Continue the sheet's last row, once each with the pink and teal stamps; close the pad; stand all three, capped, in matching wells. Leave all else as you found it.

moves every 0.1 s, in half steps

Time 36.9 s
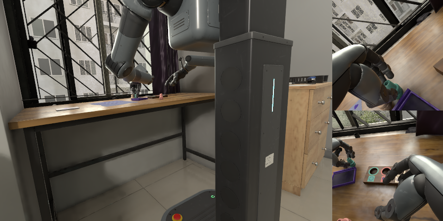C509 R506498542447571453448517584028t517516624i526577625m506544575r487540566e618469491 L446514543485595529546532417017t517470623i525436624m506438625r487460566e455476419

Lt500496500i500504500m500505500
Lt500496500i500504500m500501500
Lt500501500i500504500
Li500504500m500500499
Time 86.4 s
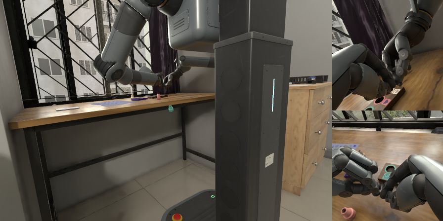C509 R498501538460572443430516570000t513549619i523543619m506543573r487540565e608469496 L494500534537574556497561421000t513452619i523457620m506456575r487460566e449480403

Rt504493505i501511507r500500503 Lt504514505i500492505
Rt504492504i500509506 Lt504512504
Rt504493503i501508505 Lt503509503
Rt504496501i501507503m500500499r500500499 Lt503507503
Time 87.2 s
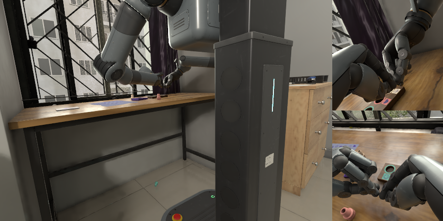C509 R498501538460572444430516570000t512548621i523542620m506544571r487540563e608468496 L494500534537574556497561421000t512455621i523458622m506456575r487460566e449480403

Rr500501498 Lt502506502i501491504
Rt502496501 Lt502506501i501493503m500500498r500500498
Rt502497501i501509504 Lt501505501m500500497r500500497
Rt501497501 Lt501504501
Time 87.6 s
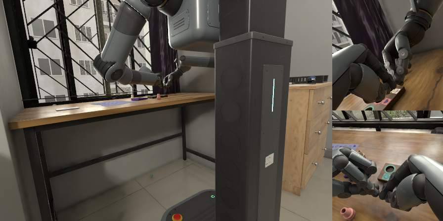C509 R498501538460572443430516570000t511548620i523542621m506544570r487541562e608468496 L494500534537574556497561421000t511456620i523458622m506456573r487460564e449480403

Rt501497501m500500499 Lt501503501m500500497r500499498
Lm500500497r500499498
Rt501497501 Lt501503501i501492503
Lt501504501
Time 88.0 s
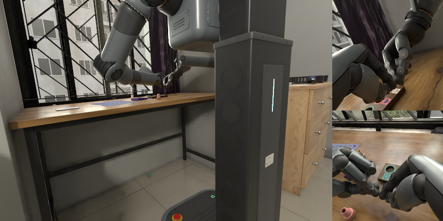C509 R498501538460572443430516570000t511547620i523542621m506544569r487541562e608468496 L494500534537574556497561421000t511456620i523459622m506456570r487459562e449480403

Rt500497501 Li501491503r500500499
Lt501504501
Rt500497501i501510504 Lt500503501
hold
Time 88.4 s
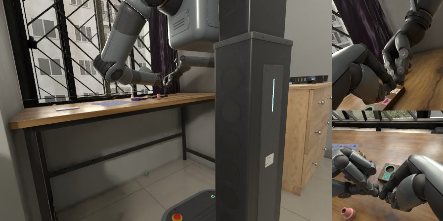C509 R498501538460572443430516570000t510547620i523542621m506544569r487541562e608468496 L494500534537574556497561421000t510457620i523459621m506456569r487459561e449480403

hold
hold
Rt500497500
hold
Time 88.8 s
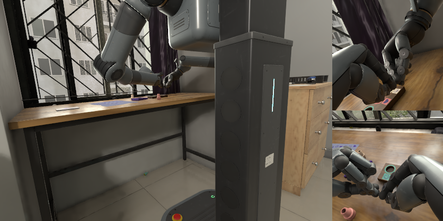C509 R498501538460572443430516570000t510546620i523542621m506544569r487541562e608468496 L494500534537574556497561421000t510457620i523459621m506456569r487459561e449480403

hold
Rt500497501
hold
hold
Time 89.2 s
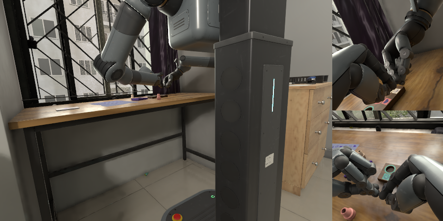C509 R498501538460572443430516570000t510545620i523542621m506544569r487541562e608468496 L494500534537574556497561421000t510457620i523459621m506456569r487459561e449480403

hold
hold
hold
hold
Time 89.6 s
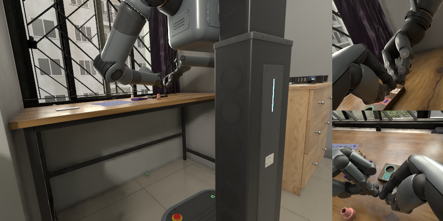C509 R498501538460572443430516570000t510545620i523542621m506544569r487541562e608468496 L494500534537574556497561421000t510457620i523459621m506456569r487459561e449480403

hold
hold
hold
hold
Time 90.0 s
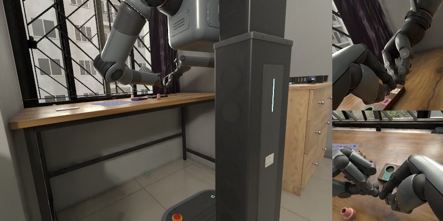C509 R498501538460572443430516570000t510545620i523542621m506544569r487541562e608468496 L494500534537574556497561421000t510457620i523459621m506456569r487459561e449480403

hold
hold
hold
R504472506506492498500 L505474492500486500500
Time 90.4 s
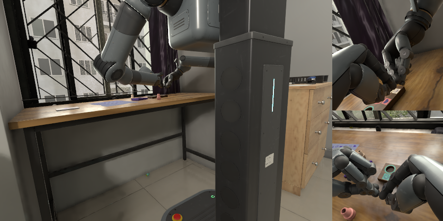C509 R498500538460572443430516569000t509545620i523543621m506544569r487541562e608468496 L494499534536574556498561421000t510457620i523459621m506456569r487459561e449480403

R515444515512484495500t500494501i501514505m500500501 L501450482500470500500t500506501i501487505r500500501
R543440509518478493500t498483502i502523505m500500503r500499502 L488446473498464500500t499514502i502479506m500500503r500501503
R570456497519474491500t502473502i503527502m500500505r500499505 L474456470494464502500t498520501i503473504m500500505r500501505
R589478486519472491500t503475501i502523500m500500505 L460470467488466507500t502518501i502476502m500500505
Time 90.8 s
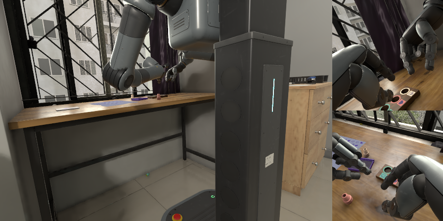C509 R509490539474582448420512558015t510525622i526570627m506544572r487540565e613462499 L490489528520577561518558421010t509472622i525435628m506456573r487460565e459489397

R601492477519472491500t504484501 L447484464483468509500t503511501i501488499
R604500473519472491500t503493500i500505499 L441494462479470509500t504504501i500496498
R604500471519472489500t503498501 L437500460475472510500t503500501e480490493
R604500471519472489500 L435500460475472510500t503499500i500501499e476488498
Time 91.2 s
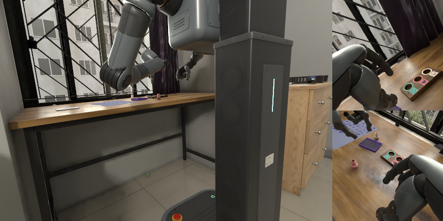C509 R533490534490590458410510543030t514514623i526578625m506544575r487540566e629455492 L476488519502587550532547417021t513479623i526428626m506456575r487460566e458489394

R604502471519474491500 L435500460477474510500t502499500
R606502471517474491500t501501500i500499500 L437502460475474510500
R606502471517472491500t501501500 L439500462477474510500t501499501i500501500
R606502471519472489500 L448500469480476507500
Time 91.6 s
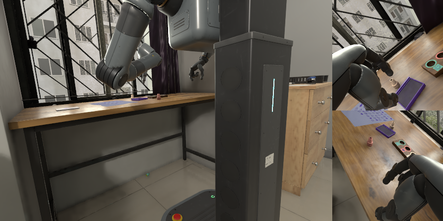C509 R556491528504596472404511526029t515515623i526578625m506544575r487540567e644446481 L462489510488594533545535418020t515478623i526429625m506456575r487460566e454487394

R606504469519472489500 L458500477484482507500t502499501
R604504469517472489500t501500500 L477500486490490505500
R604502471517474491500 Li500501499
R602502471517476491500
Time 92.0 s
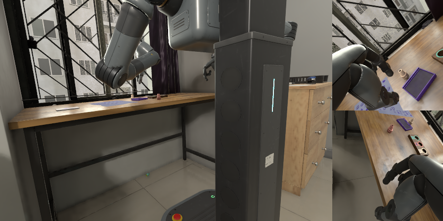C509 R579491522514598488402515509029t516515623i526577625m506544575r487540567e654443465 L457489508484595527550531419018t516478624i526430625m506456575r487460566e454486395

R596504473517476491500
R579504479513480491500
R557502484510486493500
R532500492506492496500
